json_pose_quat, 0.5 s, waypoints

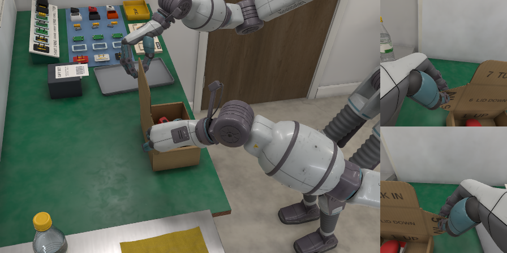R 823 -136 987, 12 51 -85, 98 -18 3, 0, tips 21 47 153, 30 64 154, 5 67 154. L 824 169 986, 14 -65 -75, -98 -18 -3, 0, tips 21 -46 153, 29 -64 155, 6 -65 155. Base. Camera 980 914 1731, -23 -70 -68, -96 26 6
{"right": {"position": [0.823, -0.136, 0.987], "rotation": [0.164, -0.737, -0.618, -0.218], "gripper": 0.000, "thumb": [0.021, 0.047, 0.153], "index": [0.030, 0.064, 0.154], "middle": [0.005, 0.067, 0.154]}, "left": {"position": [0.824, 0.169, 0.986], "rotation": [0.216, 0.717, -0.601, 0.280], "gripper": 0.000, "thumb": [0.021, -0.046, 0.153], "index": [0.029, -0.064, 0.155], "middle": [0.006, -0.065, 0.155]}, "base": [0.000, 0.000, 0.000]}

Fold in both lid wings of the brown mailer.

{"right": {"position": [0.804, -0.130, 0.987], "rotation": [0.097, -0.822, -0.491, -0.271], "thumb": [0.023, 0.061, 0.148], "index": [0.029, 0.054, 0.150], "middle": [0.006, 0.062, 0.152]}, "left": {"position": [0.805, 0.163, 0.986], "rotation": [0.136, 0.797, -0.483, 0.337], "thumb": [0.023, -0.062, 0.148], "index": [0.029, -0.053, 0.150], "middle": [0.006, -0.059, 0.152]}}
